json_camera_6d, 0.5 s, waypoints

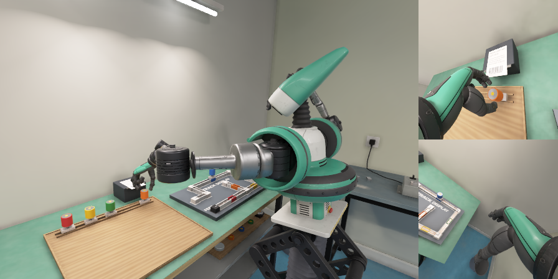R 392 -177 1287, -3 98 21, -75 -16 64, 96, tips 15 -12 123, 21 106 124, 4 106 125, -13 107 122, -28 104 102. L -296 217 1027, -4 98 21, 98 8 -21, 46, tips 15 -17 124, 23 -77 126, 7 -77 125, -10 -41 66, -22 -39 59. Base. Camera 1351, 3 -98 -21
{"right": {"position": [0.392, -0.177, 1.287], "rotation": [-0.658, 0.133, -0.741, -0.752, -0.160, 0.639], "gripper": 0.096, "thumb": [0.015, -0.012, 0.123], "index": [0.021, 0.106, 0.124], "middle": [0.004, 0.106, 0.125], "ring": [-0.013, 0.107, 0.122], "little": [-0.028, 0.104, 0.102]}, "left": {"position": [-0.296, 0.217, 1.027], "rotation": [0.219, -0.195, 0.956, 0.975, 0.080, -0.207], "gripper": 0.046, "thumb": [0.015, -0.017, 0.124], "index": [0.023, -0.077, 0.126], "middle": [0.007, -0.077, 0.125], "ring": [-0.010, -0.041, 0.066], "little": [-0.022, -0.039, 0.059]}, "base": [0.000, 0.000, 0.000]}

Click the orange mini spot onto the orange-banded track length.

{"right": {"position": [0.392, -0.177, 1.287], "rotation": [-0.661, 0.137, -0.738, -0.750, -0.162, 0.641], "gripper": 0.096, "thumb": [0.015, -0.012, 0.123], "index": [0.021, 0.106, 0.124], "middle": [0.004, 0.106, 0.125], "ring": [-0.013, 0.107, 0.122], "little": [-0.028, 0.104, 0.102]}, "left": {"position": [-0.297, 0.247, 1.033], "rotation": [0.219, -0.195, 0.956, 0.975, 0.072, -0.208], "gripper": 0.046, "thumb": [0.015, -0.016, 0.124], "index": [0.024, -0.077, 0.125], "middle": [0.007, -0.077, 0.125], "ring": [-0.010, -0.041, 0.066], "little": [-0.021, -0.039, 0.058]}, "base": [0.000, 0.001, 0.000]}
